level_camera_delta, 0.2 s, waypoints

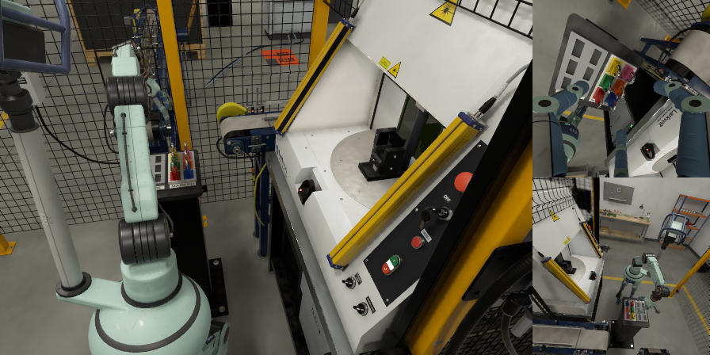R -397 700 1198, 26 96 5, 94 -27 20, 103, tips 0 -59 147, 52 30 147, -52 30 146. Base. Camera 929, 1 64 77, 100 -2 0

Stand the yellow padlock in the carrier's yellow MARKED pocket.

R493470499500500500501t500500500i500500500m500500500 B500500500
